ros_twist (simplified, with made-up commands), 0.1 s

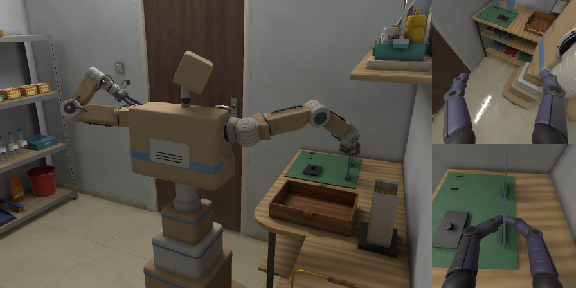R 589 -620 933, 79 2 -62, 3 -100 0, 0, tips 0 -7 145, 0 7 145. L 167 365 1157, 36 -72 -60, -86 -50 7, 126, tips 0 75 146, 0 -74 147. Base. Camera -1180 -773 1554, 84 44 -33, 46 -89 -1

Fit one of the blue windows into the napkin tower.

right_twist: {linear: {x: 0.003, y: 0.001, z: 0.046}, angular: {x: 0.00, y: 0.00, z: 0.00}}
right_gripper: {position: 0.000}
right_thumb: {thumb_x: 0.000, thumb_y: 0.000, thumb_z: 0.000}
right_index: {index_x: 0.000, index_y: 0.000, index_z: 0.000}
left_twist: {linear: {x: 0.000, y: 0.000, z: 0.000}, angular: {x: 0.00, y: 0.00, z: 0.00}}
left_gripper: {position: 0.126}
left_thumb: {thumb_x: 0.000, thumb_y: 0.000, thumb_z: 0.000}
left_index: {index_x: 0.000, index_y: 0.000, index_z: 0.000}
cmd_vel: {linear: {x: 0.000, y: 0.000}, angular: {z: 0.00}}
